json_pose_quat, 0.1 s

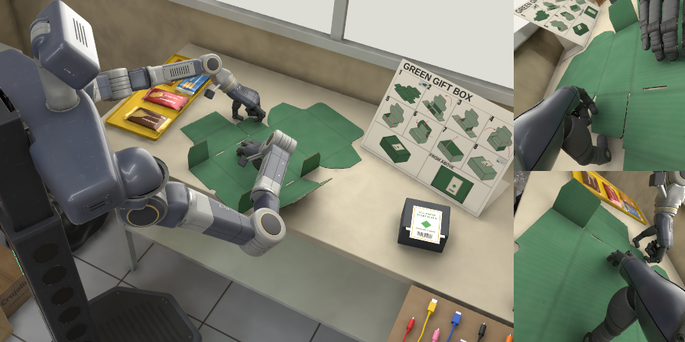R 526 -4 -3, 1 3 -100, 11 99 3, 96, tips 15 -37 105, 22 130 107, 4 130 108, -13 131 104, -30 124 84. L 654 195 0, 8 -9 -99, -62 77 -12, 22, tips 14 -20 107, 17 -71 107, 6 -43 74, -9 -40 67, -22 -39 60. Base. Camera -228 -1014 1263, 43 56 -71, 81 -59 2
{"right": {"position": [0.526, -0.004, -0.003], "rotation": [0.006, 0.057, 0.998, 0.014], "gripper": 0.096, "thumb": [0.015, -0.037, 0.105], "index": [0.022, 0.130, 0.107], "middle": [0.004, 0.130, 0.108], "ring": [-0.013, 0.131, 0.104], "little": [-0.030, 0.124, 0.084]}, "left": {"position": [0.654, 0.195, 0.000], "rotation": [0.023, -0.333, 0.941, -0.054], "gripper": 0.022, "thumb": [0.014, -0.020, 0.107], "index": [0.017, -0.071, 0.107], "middle": [0.006, -0.043, 0.074], "ring": [-0.009, -0.040, 0.067], "little": [-0.022, -0.039, 0.060]}, "base": [0.000, 0.000, 0.000]}

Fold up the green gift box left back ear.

{"right": {"position": [0.525, -0.007, -0.016], "rotation": [-0.002, 0.059, 0.998, -0.001], "thumb": [0.016, -0.030, 0.110], "index": [0.021, 0.130, 0.107], "middle": [0.003, 0.112, 0.116], "ring": [-0.012, 0.131, 0.104], "little": [-0.031, 0.125, 0.084]}, "left": {"position": [0.654, 0.190, 0.004], "rotation": [0.020, -0.333, 0.941, -0.057], "gripper": 0.007, "thumb": [0.019, -0.023, 0.107], "index": [0.017, -0.070, 0.107], "middle": [0.006, -0.043, 0.075], "ring": [-0.010, -0.040, 0.067], "little": [-0.021, -0.040, 0.059]}, "base": [0.000, 0.000, -0.001]}
